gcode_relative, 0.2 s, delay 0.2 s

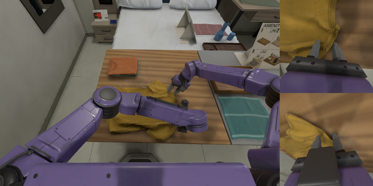R 546 -211 25, -2 29 -96, -18 -94 -28, 40. L 333 -196 27, 26 8 -96, -19 -97 -14, 40. Base. Head 0 57. Camera 120 -1 666, 54 0 -84, 0 -100 0

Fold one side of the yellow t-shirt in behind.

T1 G91 G1 X0.2 Y-0.9 Z15.2
T2 G91 G1 X-0.4 Y3.5 Z14.6
